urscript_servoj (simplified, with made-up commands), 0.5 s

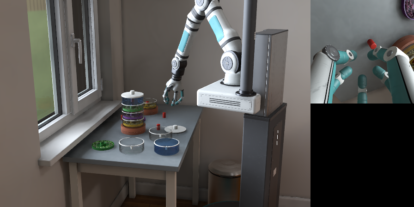R joints 21 30 124 -1 10 28, 519 -180 109, 25 -11 -96, 64 -73 25, 42, tips 0 -29 146, 28 -9 147, 17 23 147, -17 23 146, -27 -9 146. Torso joints 662. Base. Camera -601 1783 713, 51 -82 -26, -85 -53 -1
servoj([0.3722, 0.5164, 2.1647, -0.0251, 0.1803, 0.4856])
rq_move(188)
set_thumb([0.000, -0.029, 0.146])
set_index([0.028, -0.009, 0.147])
set_middle([0.017, 0.023, 0.147])
set_ring([-0.017, 0.023, 0.146])
set_little([-0.027, -0.009, 0.146])
set_torso([0.662])
set_base([0.000, 0.000, 0.0000])

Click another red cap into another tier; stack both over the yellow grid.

servoj([0.3378, 0.7628, 1.7843, 0.0003, 0.5736, 0.4967])
set_middle([0.017, 0.023, 0.146])
set_little([-0.027, -0.008, 0.146])
